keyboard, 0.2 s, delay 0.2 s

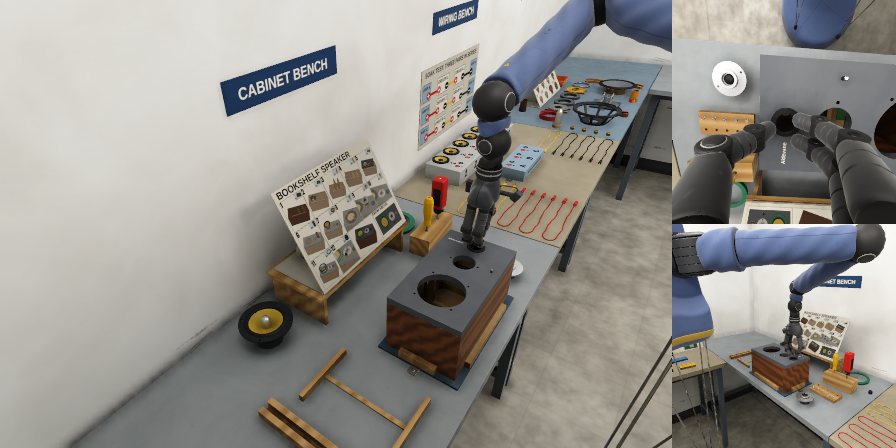R 339 675 917, -1 100 0, -61 0 -79, 20, tips 0 -22 177, 15 20 178, -15 20 178. Base. Camera 890, -3 56 83, 100 6 0

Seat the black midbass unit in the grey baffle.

> a33 r12 s12 z11
